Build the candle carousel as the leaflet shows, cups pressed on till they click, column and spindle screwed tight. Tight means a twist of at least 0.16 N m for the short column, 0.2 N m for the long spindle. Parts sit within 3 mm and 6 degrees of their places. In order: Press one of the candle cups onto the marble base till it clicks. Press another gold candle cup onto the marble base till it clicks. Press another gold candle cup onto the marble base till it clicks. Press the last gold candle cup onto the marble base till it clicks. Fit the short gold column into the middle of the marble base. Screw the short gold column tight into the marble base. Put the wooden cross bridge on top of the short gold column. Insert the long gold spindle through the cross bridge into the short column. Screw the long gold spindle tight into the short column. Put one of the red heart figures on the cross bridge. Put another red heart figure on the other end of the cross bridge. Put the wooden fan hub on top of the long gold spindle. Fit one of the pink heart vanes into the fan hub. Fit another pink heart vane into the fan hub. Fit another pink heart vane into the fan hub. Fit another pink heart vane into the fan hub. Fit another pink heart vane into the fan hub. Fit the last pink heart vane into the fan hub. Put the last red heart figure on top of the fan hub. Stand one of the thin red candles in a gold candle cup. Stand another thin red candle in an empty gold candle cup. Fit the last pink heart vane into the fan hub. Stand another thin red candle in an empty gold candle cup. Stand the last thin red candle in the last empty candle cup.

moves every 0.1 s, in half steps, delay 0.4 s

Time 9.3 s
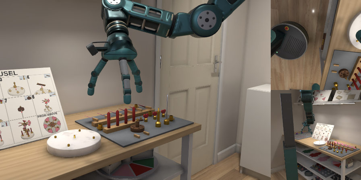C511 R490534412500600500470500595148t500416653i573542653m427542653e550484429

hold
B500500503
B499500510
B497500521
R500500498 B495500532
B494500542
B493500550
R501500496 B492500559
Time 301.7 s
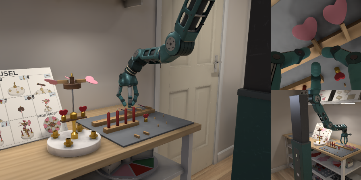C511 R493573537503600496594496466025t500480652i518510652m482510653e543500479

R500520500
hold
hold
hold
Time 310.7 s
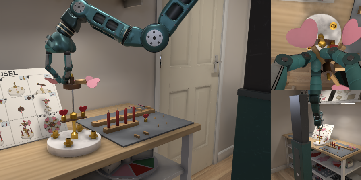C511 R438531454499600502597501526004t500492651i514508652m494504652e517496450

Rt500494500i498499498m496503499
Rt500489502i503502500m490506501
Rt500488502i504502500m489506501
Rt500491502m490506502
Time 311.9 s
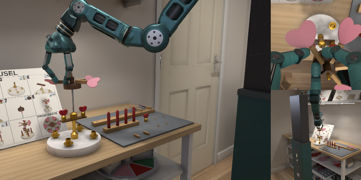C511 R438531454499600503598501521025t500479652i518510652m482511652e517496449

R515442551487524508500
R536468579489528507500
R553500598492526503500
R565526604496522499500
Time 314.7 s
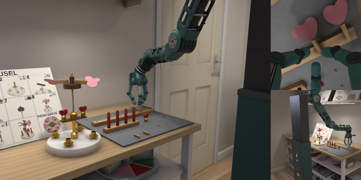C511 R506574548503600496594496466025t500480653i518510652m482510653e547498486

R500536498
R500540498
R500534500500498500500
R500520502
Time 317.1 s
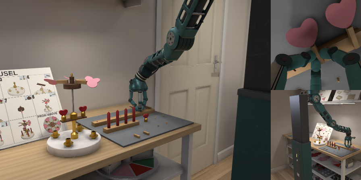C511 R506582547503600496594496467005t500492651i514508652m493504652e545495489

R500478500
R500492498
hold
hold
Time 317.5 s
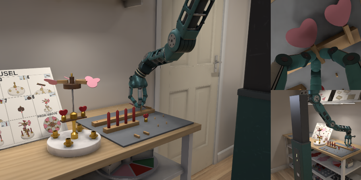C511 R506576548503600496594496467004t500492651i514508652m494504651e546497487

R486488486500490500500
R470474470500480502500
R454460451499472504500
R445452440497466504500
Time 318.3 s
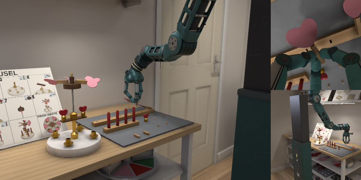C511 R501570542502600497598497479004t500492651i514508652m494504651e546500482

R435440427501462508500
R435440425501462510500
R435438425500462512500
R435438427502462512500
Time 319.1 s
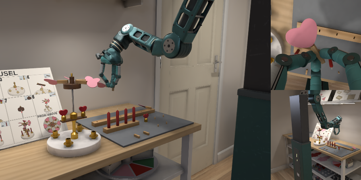C511 R474545511493600498593508536004t500492651i514508652m494504651e539502472

R441448415505468511500
R441450411503466506500
R444458408504466503500
R446466404506464499500
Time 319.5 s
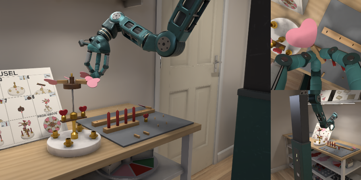C511 R458530493484599498578515560004t500492651i514508652m494504651e532500469

R449476400507464495500
R451484399505464491500
R457498401506466487500
R463512412506470487500
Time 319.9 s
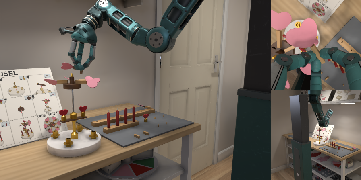C511 R447521473481598497560514578004t500492651i514508652m494504651e523497465

R476528436506478489500
R487534462505486493500
R494524483503492496500
R499508496
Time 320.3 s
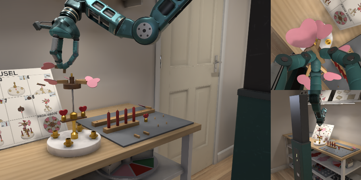C511 R438518455488599498542507591004t500492651i514508652m494504651e511490457

hold
hold
R516502504498496498500
R529504506498494498500
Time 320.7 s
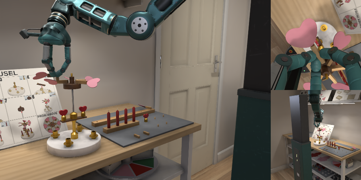C511 R435524445494600500530501595004t500492651i514508652m494504651e506486452

R535506507498492498500
R533508507498492498500
R520510505498496498500
R506514501
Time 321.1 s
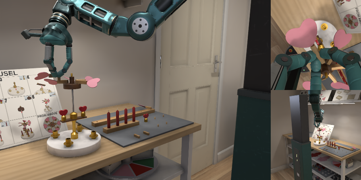C511 R436524445495600500529502596004t500492651i514508652m494504651e506486453

R500514500
R500512500
hold
hold
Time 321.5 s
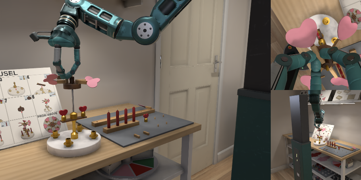C511 R442526446496600498525503597004t500492651i514508652m494504651e510490454

hold
R500500500
hold
hold
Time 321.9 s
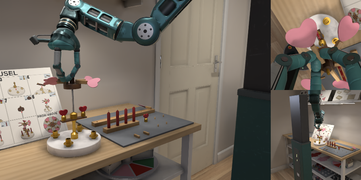C511 R442528446497600498525503597004t500492651i514508652m494504651e511490453

R500510500
R500518500
R502514500
hold
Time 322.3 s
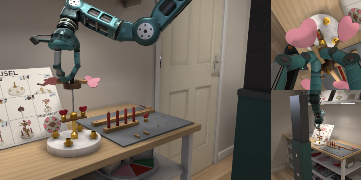C511 R442528446497600498525503597004t500492651i514508652m494504651e511490453

hold
R498500502500512500500
R496500503500524500500
R493500505500536500500
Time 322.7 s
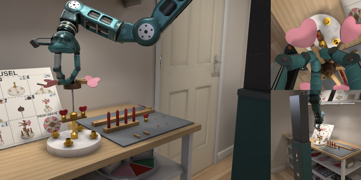C511 R442531446496600498525503597004t500492651i514508652m494504651e511491453

R491500509500544500500
R490500511500548500500
R492500511500550500500
R492500511500550500500
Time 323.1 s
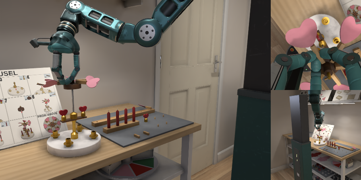C511 R441531447496600499536502593004t500492651i514508652m494504651e512492453

R492500513500550500500
R494500513500552500500
R496500514500552500500
R498500512502548500500
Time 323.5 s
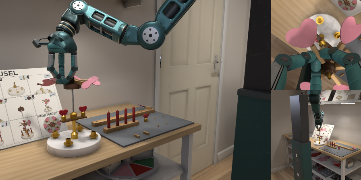C511 R439531449497600500566502575004t500492651i514508652m494504651e515494452

R498500512502546500500
R498500512500540502500
R501500508500530502500
R501500504502516500500
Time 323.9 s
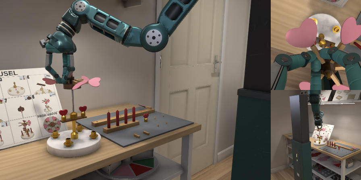C511 R438531452497600501589502546004t500492651i514508652m494504651e517496451

R500500502
hold
R500500500500500500500
R500500500
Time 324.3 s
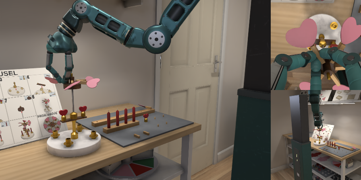C511 R438531454497600502598503521004t500492651i514508652m494504651e519497449

Rt500501499i491495496m504498497
Rt500494501i498499499m495503500
Rt500489501i503502500m490506501
Rt500488501i504502500m489506501
Rt500491501m490506501
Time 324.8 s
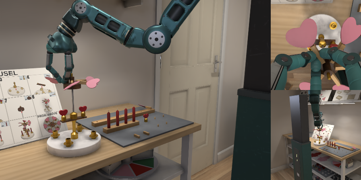C511 R438531454497600502598503520004t500492651i514508652m494504651e519497449

Rt500497501m492505502
hold
Rt500501500
hold
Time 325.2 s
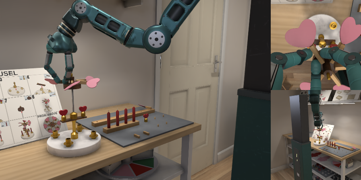C511 R438531454497600502598503520018t500482652i516509652m487508651e519497449

R500498500
R500480500
R501458504498502502500m498501501
R505442521493512507500m502499500
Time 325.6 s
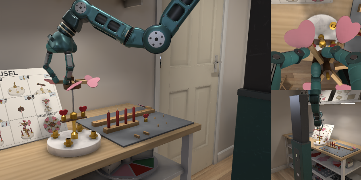C511 R438531454497600502598503520026t500479653i518510652m481511652e519497449

R514442544488522511500m503498499
R533466571489524509500
R552496592493522507500
R566520598496518501500
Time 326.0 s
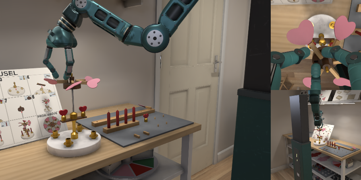C511 R438526454496600502598503520027t500479652i518510652m479512653e517496450

R568530596498514498500
R568534592501512496500
R569538588501512496500
R569540588501510496500
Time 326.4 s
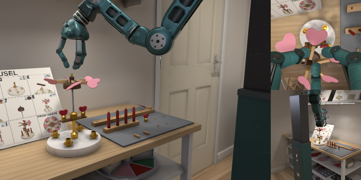C511 R446520470489599496599511502025t500479652i518510652m482511652e522498456

R571540588501510494500
R575540591499510494500
R575540589499510494500
R575542589501512494500
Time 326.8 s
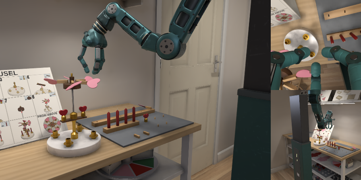C511 R458526487491599496599509494025t500479652i518510652m482511652e532502462

R575542587501512494500
R575540587501510494500
R577540589501510494500
R577540587501510496500
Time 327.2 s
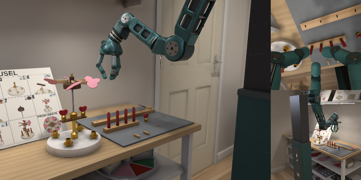C511 R476536509494600495599505486025t500479652i518510652m482511652e540504466

R575540587501510496500
R577538587501510494500
R577538587503510494500
R572538582503508494500
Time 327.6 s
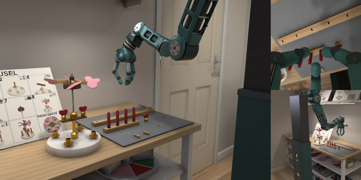C511 R490543525498600496598501479025t500479652i518510652m482511652e545504472

R566536578503508496500
R556528564503508496500
R544520546
R523510525500502498500
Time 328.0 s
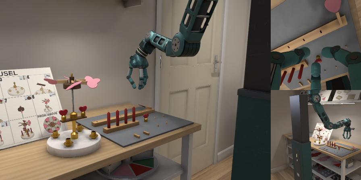C511 R508553546501600496596498471025t500479652i518510652m482511652e549501481

R507502507
hold
hold
hold
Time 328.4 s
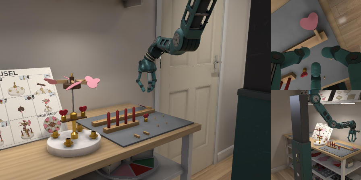C511 R518558557503600496594496467025t500479652i518510652m482511652e552496491

hold
R500506500
R500518500e500518498
R500534500e500536498
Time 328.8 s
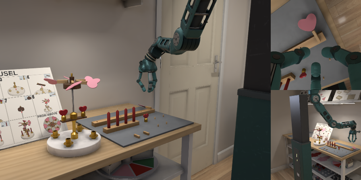C511 R519558558503600496594496467025t500479652i518510652m482511652e552495492

R500546500e500546498
R500552502e500544500
R500550502e500544500
R500540500e500546498
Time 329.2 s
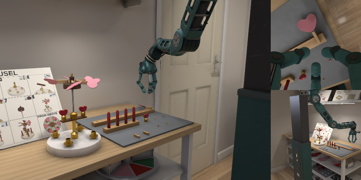C511 R519561558503600496594496467025t500479652i518510652m482511652e552496492

R500522500e501538496
Re500516498
hold
hold
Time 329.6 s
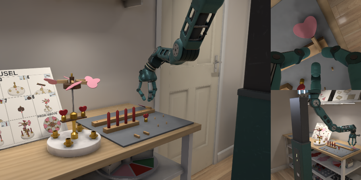C511 R519571559503600496594496467025t500479652i518510652m482511652e552506492

hold
hold
R498520498
R498538498
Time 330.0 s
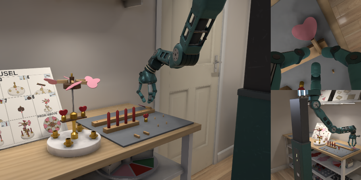C511 R519573559503600496594496467025t500479652i518510652m482511652e552510492

R498542498
R500534500502500500500
R500522500
hold
hold
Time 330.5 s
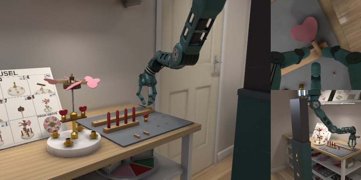C511 R519576558503600496594496467025t500479652i518510652m482511652e552510492

Rt500503500i499499501m502499500
Rt500505500i497498501m504498500
Rt500505500m504498500
Rt500505500i495497500m504498500
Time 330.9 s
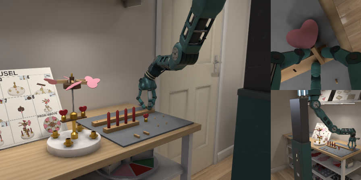C511 R519582558503600497594496467025t500479652i518510652m482511652e552510493

Rt500505500i495497500m504498500
Rt500505500i495497500m504498500
Rt500501500i499500500m504497500
Rm505497499
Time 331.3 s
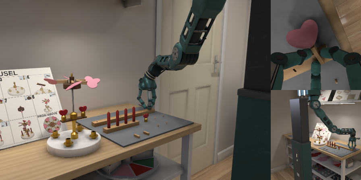C511 R519582558503600497594496467017t500484652i516509653m485509652e552510492

Rt500499499m505497499
Rm505497499
Rt500503499i496498498m503498498
Rt500506498i492495496m506496496
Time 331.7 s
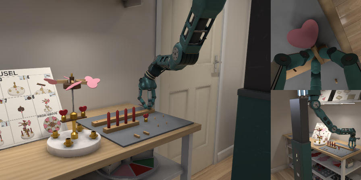C511 R519582558503600497594496467011t500487653i514508653m488507653e552510492

Rt500509496i488493493m510494493
Rt500508496i487493493
R500500498
R500490498m509495495
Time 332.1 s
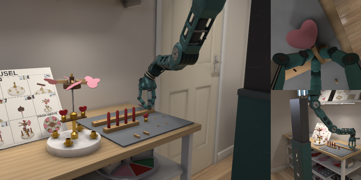C511 R519582558503600497594496467009t500488652i514508653m491505653e552510492

R500476500
R500464502
R500464500
R500476500
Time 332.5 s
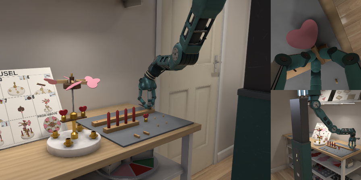C511 R519582558503600497594496467005t500491651i514508652m493504651e552510492

hold
hold
hold
R484486482500494500500
